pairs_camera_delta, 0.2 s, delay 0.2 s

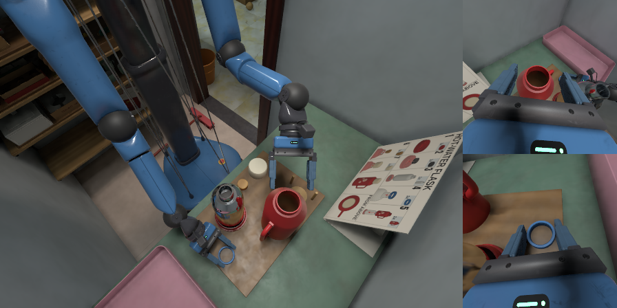R -17 342 767, 71 66 24, -55 74 -39, 57. L 155 78 585, -2 100 3, -100 -2 8, 86. Base. Camera 867, -6 -50 -86

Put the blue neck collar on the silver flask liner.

R: position x=-8 y=-19 z=-23 rotation rx=-0.1 ry=-1.0 rz=-1.6 grip=-10 | L: position x=+0 y=+0 z=+0 | base forward=+0 left=+0 turn_left=+0.0
